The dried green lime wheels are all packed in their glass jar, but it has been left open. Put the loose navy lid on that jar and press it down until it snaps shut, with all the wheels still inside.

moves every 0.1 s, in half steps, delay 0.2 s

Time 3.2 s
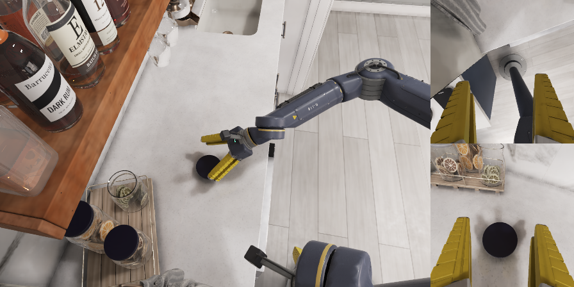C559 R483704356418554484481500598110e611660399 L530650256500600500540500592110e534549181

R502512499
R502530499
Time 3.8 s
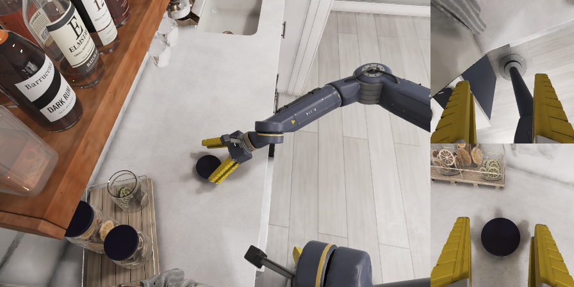C559 R483711356418554484481500598110e611664398 L530650256500600500540500592110e534549180

R500514500
hold
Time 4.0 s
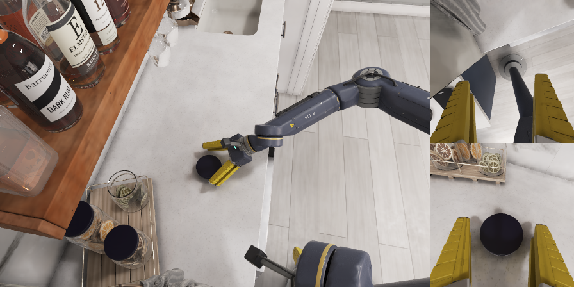C559 R484715356418554484481500598109e611667397 L530650256500600500540500592110e534549180

hold
R500500500500500500478
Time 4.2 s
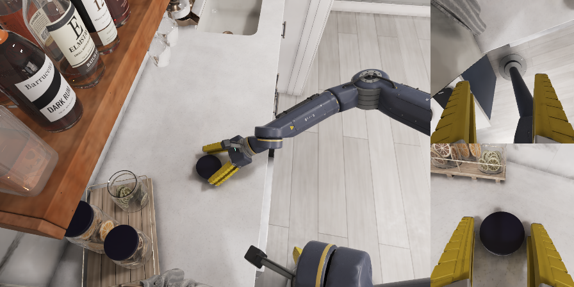C559 R484717355418555485482500598099e611669396 L530650256500600500540500592110e534549180

hold
hold
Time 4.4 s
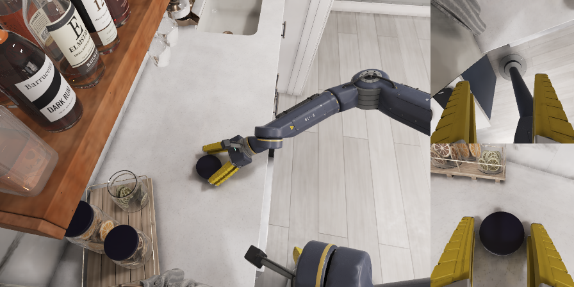C559 R484717356417554485482500598097e611669396 L530650256500600500540500592110e534549180

hold
hold
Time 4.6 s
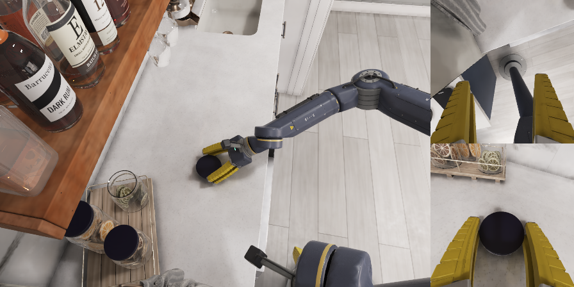C559 R484717356417554485482500598084e611669396 L530650256500600500540500592110e534549180

R500500500500500500493
R500500500500500500504
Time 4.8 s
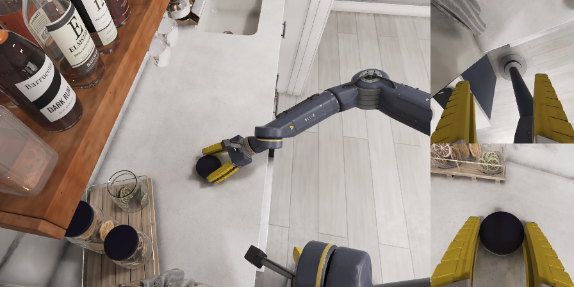C559 R484717356418554485482500598083e611669396 L530650256500600500540500592110e534549180

hold
hold
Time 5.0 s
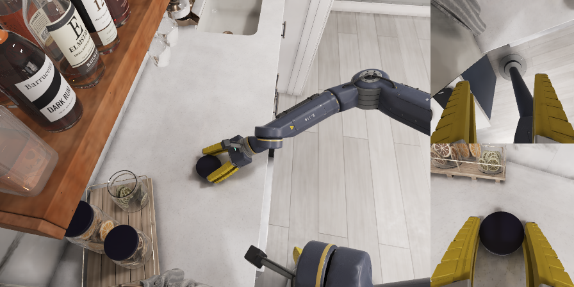C559 R484717356418554485482500598083e611669396 L530650256500600500540500592110e534549180

hold
hold
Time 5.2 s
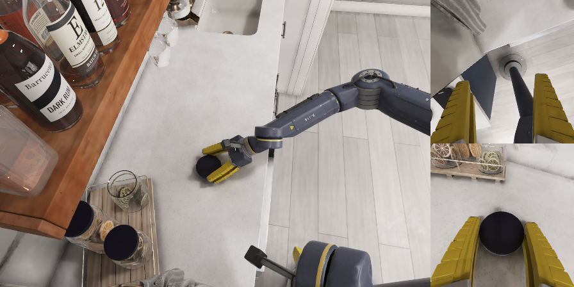C559 R484717356418554485482500598083e611669396 L530650256500600500540500592110e534549180

hold
R500482500
R497462499
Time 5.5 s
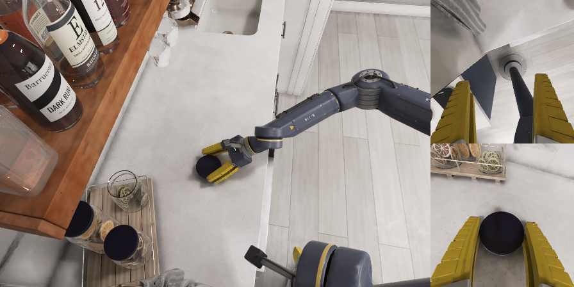C559 R484717356418554485482500598083e611669396 L530650256500600500540500592110e534549180

R490442495500502500500
R480430493499504498500
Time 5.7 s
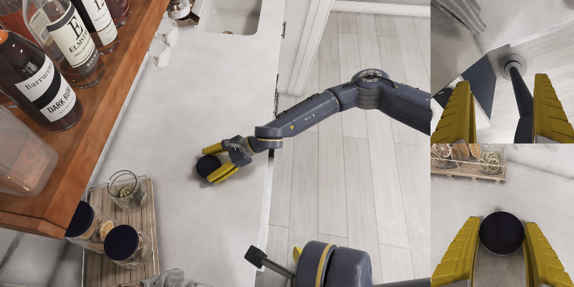C559 R484715356417554485482500598083e611668396 L530650256500600500540500592110e534549180

R466418485499508498500
R453412479500510500500
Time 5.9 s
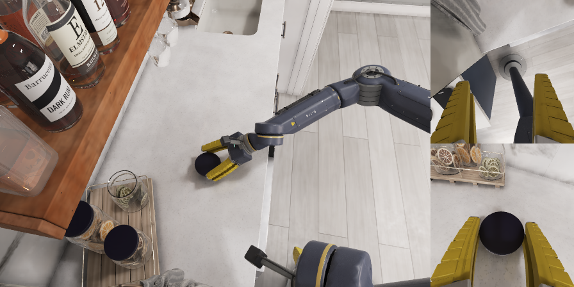C559 R483709355417554485483500598083e610664397 L530650256500600500540500592110e534549180

R446410476502512499500
R441412476502512499500
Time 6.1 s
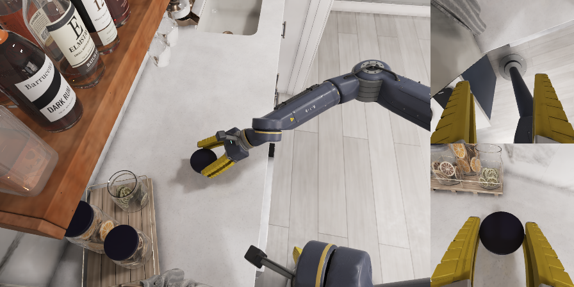C559 R479701354417555487485501599083e607659396 L530650256500600500540500592110e534549181

R435422471501512502500
R425436467501514502500
